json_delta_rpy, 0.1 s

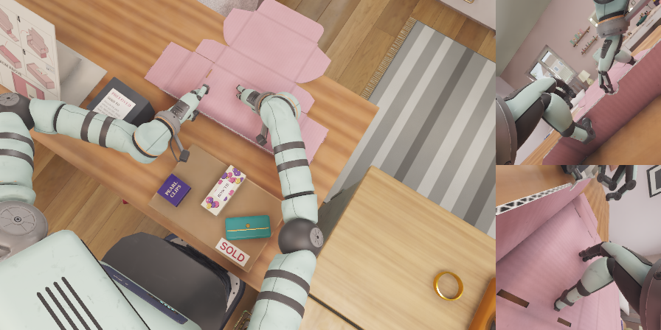R 606 70 11, 27 -3 -96, 15 99 1, 81, tips 12 -11 103, 18 91 103, 3 90 105. L 520 176 69, 58 -2 -82, -82 4 -58, 31, tips 15 -10 91, 13 -70 91, 5 -36 62. Base. Camera 227 -119 976, 23 11 -97, 53 -85 2

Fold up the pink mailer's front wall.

{"right": {"grip": 0.91}, "left": {"position": {"x": 10.7, "y": -0.1, "z": -1.2}}}
